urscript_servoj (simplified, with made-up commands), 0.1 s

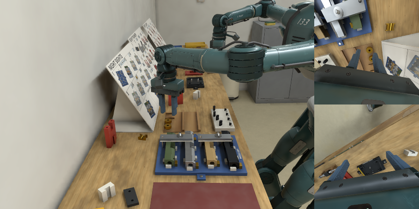R joints 116 72 -118 117 -85 84 -129, 390 -330 123, 0 0 -100, 15 99 0, 110. L joints 89 31 -94 73 -89 86 112, 561 190 86, -1 0 -100, 94 -34 0, 37. Torso joints 410. Base. Camera 387 1065 510, 22 -89 -41, -98 -21 -6
right: servoj([2.0163, 1.2493, -2.0535, 2.0344, -1.4777, 1.4606, -2.2477])
right: rq_move(0)
left: servoj([1.5594, 0.5478, -1.6421, 1.2713, -1.5518, 1.4965, 1.9469])
left: rq_move(170)
set_torso([0.410])
set_base([0.000, 0.000, 0.0000])

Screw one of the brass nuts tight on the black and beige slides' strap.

left: servoj([1.5527, 0.5103, -1.6380, 1.2340, -1.5547, 1.4939, 2.3890])
